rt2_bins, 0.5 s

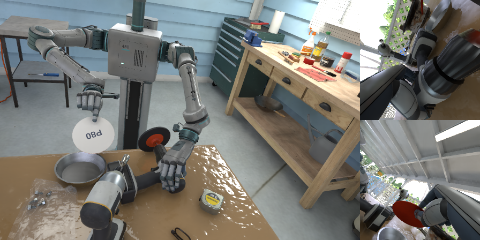R 700 -9 953, 83 21 -52, 51 13 85, 0, tips 17 47 121, 16 58 121, 7 34 73, -8 28 64, -17 31 57. L 805 271 841, 37 21 -90, -71 69 -14, 57, tips 14 -10 123, 21 -82 123, 5 -82 123, -12 -79 120, -28 -78 107. Camera 1346 206 1407, -85 7 -53, -3 98 18

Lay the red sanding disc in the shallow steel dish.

0 168 108 94 133 112 127 254 128 128 128 128 128 128 128 128 128 128 128 128 128 128 128 128 128 124 124 131 128 140 129 128 128 129 126 128 128 128 129 127 128 129 128 128 128
